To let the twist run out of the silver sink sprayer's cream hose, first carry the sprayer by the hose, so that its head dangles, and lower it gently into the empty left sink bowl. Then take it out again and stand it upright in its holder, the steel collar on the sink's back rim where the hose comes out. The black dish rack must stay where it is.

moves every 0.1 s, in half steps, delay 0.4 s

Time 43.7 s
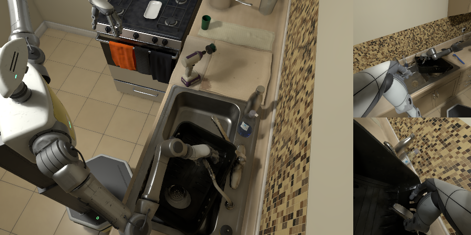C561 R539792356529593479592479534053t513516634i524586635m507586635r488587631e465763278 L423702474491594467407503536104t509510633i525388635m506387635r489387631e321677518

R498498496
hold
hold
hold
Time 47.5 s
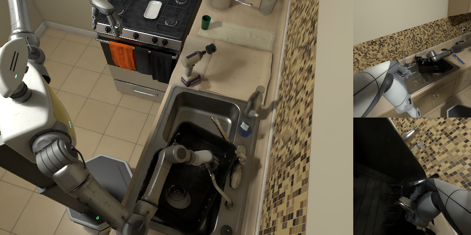C561 R543803353529593479592479534021t515531634i525568636m506568635r488567631e462766278 L423702475491594467407503536104t509510633i525388635m506387635r489387631e321677518

R508458487521500507500t503536485e503476472
R508448483527500509500t503535485e502468464
R511440479533500510500t503535485
R511436479535500510500t503535485
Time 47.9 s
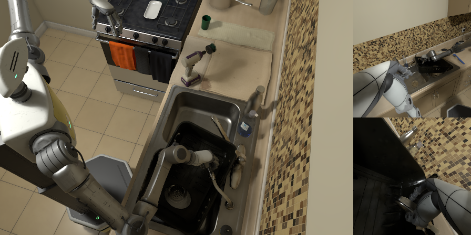C561 R543801353529594482592478533021t515531634i525568636m506568634r488566631e462766277 L423702475491594466407503536104t509510633i525388635m506387635r489387631e321677518

R513436479535500510500t503535486
R513438477535498510500t502535486i497477491r500498500
R516444470535500510500t502535486
R516450466535500510500t502535486
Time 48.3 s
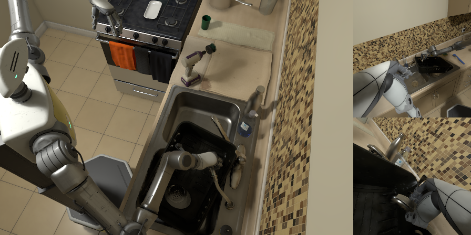C561 R545791351522598502593478528021t515531634i525568636m506568634r488565630e461760270 L423702474491594466407503536104t509510633i525388635m506387635r489387631e321677518

R518454464535500508500t502535486r500498500
R521456462535500508500t502535486
R519458460535500510500t502535486
R521458460535500510500t502535486r500497499e493460471
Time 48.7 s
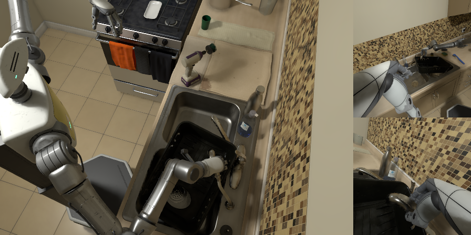C561 R548779347514595527595480523021t515531634i525568636m506568634r488563631e459754262 L423702474491594466407503536104t509510633i525388635m506387635r489387631e321677518

R521460460533500508500t502535486
R521462460533500508500t502535486
R521468456535500510500t502535486
R524472452535500510500t501535486
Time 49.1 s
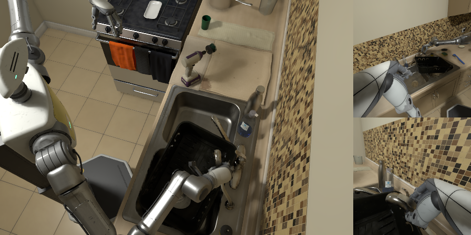C561 R552770340507586551597482518021t515531634i525568636m506568634r488563631e456748255 L423702474491594466407503536104t509510633i525388635m506387635r489387631e321677518

R524476452535500510500t501535486
R524476452535500510500t501535486
R524476454535500510500t501535486
R524478454535500510500t501535486
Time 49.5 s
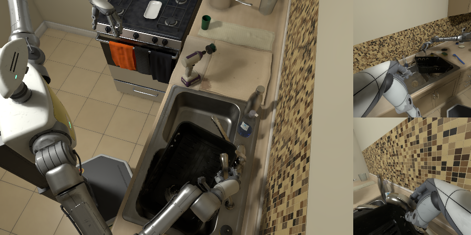C561 R557763332501570571598485513021t515531634i524568636m506567634r488563631e454740250 L423702474491594467407503536104t509510633i525388635m506387635r489387631e321677518

R521484456535500508500t501535486
R519490458535500508500t501535486r501498500
R519494458535502510500t501535486
R519494460533502510500t501535486
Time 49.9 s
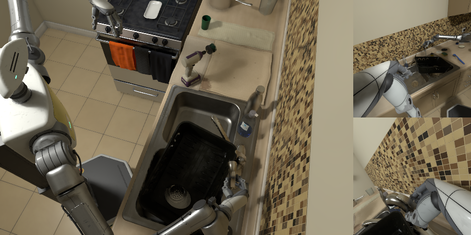C561 R562758324497552585599489510021t515531634i524568636m506567634r488562631e454742251 L423702474491594467407503536104t509510633i525388635m506387635r489387631e321677518

R514500465529504508500t500535486r500497499
R509506475524506505500t500535486
R502514486514512502500t500535486
R496524496504518498500t500535486i498476490m500492497
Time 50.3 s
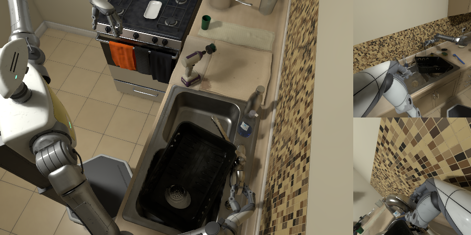C561 R568755314495526597600496507021t515531634i524568636m506567634r489563631e457750258 L423702474491594467407503536104t509510633i525388635m506387635r489387631e321677518

R494530499500520498500t500535486r500498500
R492532501500520498500t500535486
R494532501500520498500t500535486i496477491e469518492
R496530502502520498500t500535486r500497499
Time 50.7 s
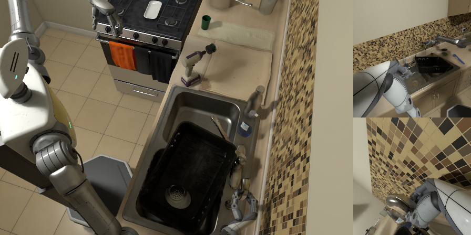C561 R570757309500512599600499500021t515531634i524568636m506567634r489563631e457755261 L423702474490594467407503536104t509510633i525388635m506387635r489387631e321677518

R496530502502520498500t500535486
R494530501500520498500t500535486
R494530501500520498500t500535485
R494528501500520498500t500535485
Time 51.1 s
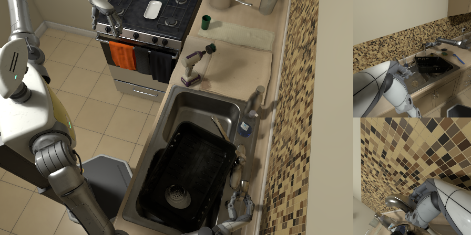C561 R570764309514513598599498486021t515531634i527568636m507567634r489563631e450759259 L423702474490594467407503536104t509510633i525388635m506387635r489387631e321677518

R494530503500520498500t500535486
R496528504500520498500t500535485
R495528505500520498500t500535485i495477490
R493528505500520496500t500536485
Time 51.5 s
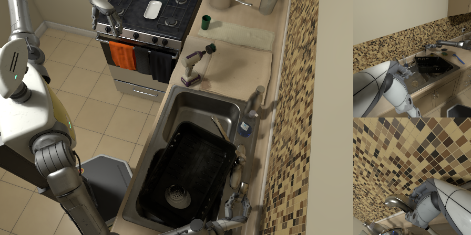C561 R570771309528512595596499471021t515531634i527568636m507567634r489563631e444761257 L423702474490594467407503536104t509510633i525388635m506387635r489387631e322677518

R492530499500522496500t500536486r500498500
R494530499500520498500t500536486m500493497
R496528502500520500500t500536486
R496528504500520498500t500536485
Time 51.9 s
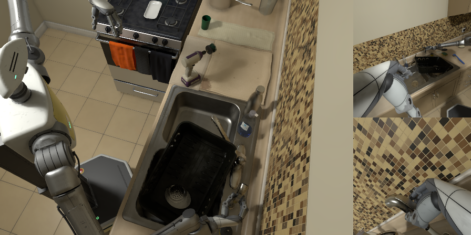C561 R570778310542513590591499458021t515530634i527567636m507567634r489563631e444752250 L423702474491594467407503536104t509510633i525388635m506387635r489387631e322677518

R498524504500518498500t500536485
R498520504500514498500t500536485
R500510504t500536485i494477490
R500500504500502498500t500536485
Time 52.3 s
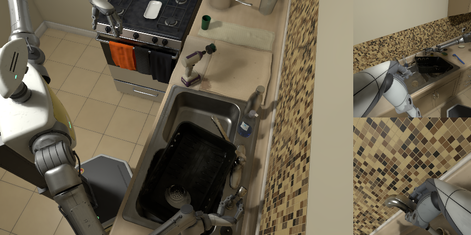C561 R569785309555512583583499445021t515530634i528567636m507567634r489563631e450742248 L423702474490594467407503536104t509510633i525388635m506387635r489387631e322677518

Rt500536486
Rt500535486
Rt500535486i498476490
Rt500535486
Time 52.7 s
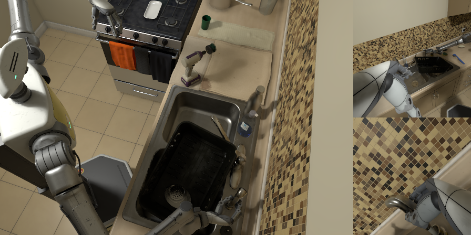C561 R569789309562512578578499438021t515530634i525568636m507567634r488563631e451744250 L423702474490594467407503536104t509510633i525388635m506387635r489387631e322677518

Rt500535486
Rt500535486
Rt500535486
Rt499535486
